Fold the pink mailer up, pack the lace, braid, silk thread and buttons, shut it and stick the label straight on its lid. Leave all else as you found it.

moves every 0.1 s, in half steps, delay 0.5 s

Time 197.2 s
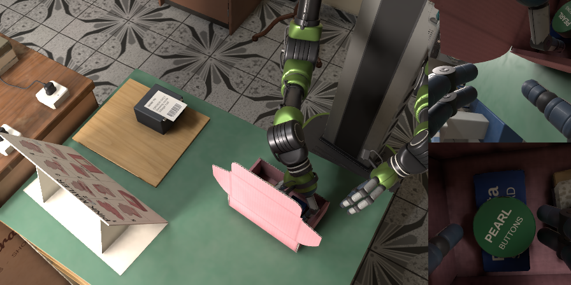C556 R545786385488596475422507562068t500457645i512542646m488542646e557745494 L576760376421537451506584554040t500529645i512472647m488472647e652752468

R435444567495502511500
R417474587494502513500
R405492600493502515500
R401498602491502516500
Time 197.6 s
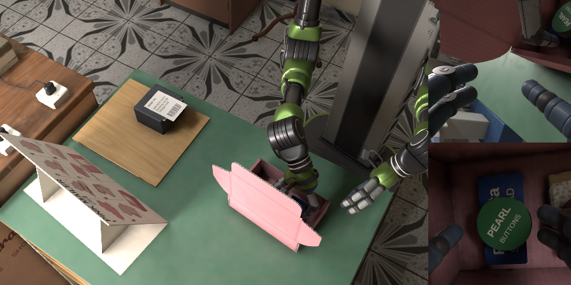C556 R544780386488596474422507562068t500457645i512542646m488542646e557744493 L576760376421537451506584554040t500529645i512472647m488472647e652752468

R400498604493502516500
R418498588493502515500
R448498558
hold
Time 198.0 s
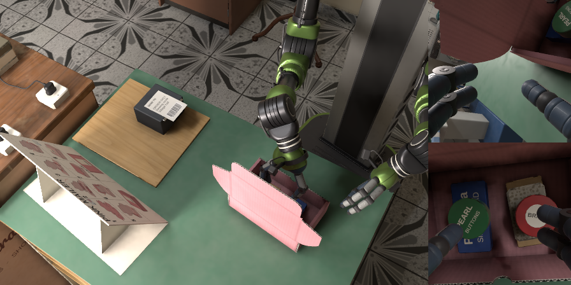C556 R534772396482594472422504563068t500457645i512542646m488542646e556746499 L576760376421537451506584554040t500529645i512472647m488472647e652752468

hold
hold
hold
hold
